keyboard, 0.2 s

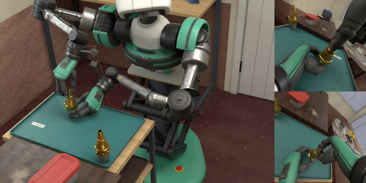R -322 894 1309, 1 100 0, -66 1 -75, 11, tips 14 34 124, 24 60 125, 6 60 124, -10 42 56, -22 41 51. L -319 985 1307, -86 50 -7, -8 -1 100, 33, tips 15 -24 124, 23 -72 125, 6 -72 125, -10 -43 56, -22 -42 51. Base. Camera 1019, -3 57 82, 100 6 0

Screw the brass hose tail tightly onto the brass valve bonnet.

R> e24 x11 thumb 0 -1 1 L> x15
